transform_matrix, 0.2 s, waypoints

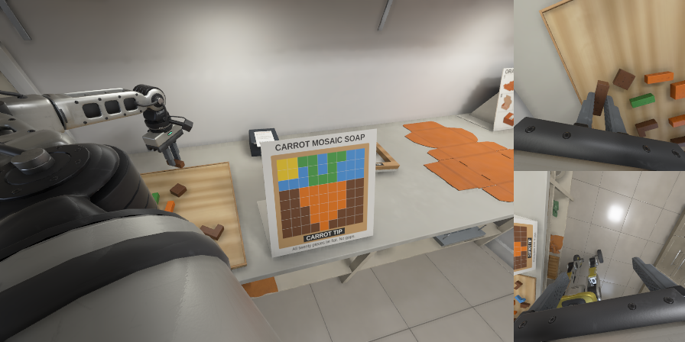R 367 -255 393, 0 0 -100, 0 -100 0, 110. L 209 616 105, 1 -1 -100, -86 -50 -1, 18. Base. Head 49 42. Camera 95 63 497, 49 56 -67, 75 -66 0
right matrix: 1.000 -0.001 0.000 0.367 -0.001 -1.000 0.000 -0.255 0.000 0.000 -1.000 0.393; gripper: 0.110
left matrix: 0.503 -0.864 0.013 0.209 -0.864 -0.503 -0.007 0.616 0.012 -0.008 -1.000 0.105; gripper: 0.018
base: 0.000 0.000 0.000
head: 0.850 0.734

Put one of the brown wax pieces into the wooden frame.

right matrix: 1.000 0.000 0.000 0.367 0.000 -1.000 0.000 -0.255 0.000 0.000 -1.000 0.393
left matrix: 0.202 -0.979 0.017 0.252 -0.979 -0.203 -0.005 0.588 0.008 -0.016 -1.000 0.115; gripper: 0.000
head: 0.849 0.734
